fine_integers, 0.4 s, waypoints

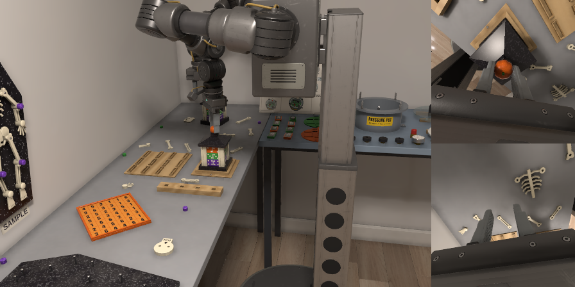R 442 -361 188, 0 1 -100, -100 2 0, 36. L 305 -41 159, 0 0 -100, 55 -83 0, 29. Base. Camera -55 1317 655, 24 -90 -37, -97 -24 -5
44158,-36138,18764,-21940,22423,93,3634,30484,-4137,15912,-30052,-9051,1,2936,0,0,0

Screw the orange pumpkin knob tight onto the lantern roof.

44108,-36113,18763,-21974,22456,-37,3634,30426,-4024,15885,-31181,3616,30,2528,-1,0,4
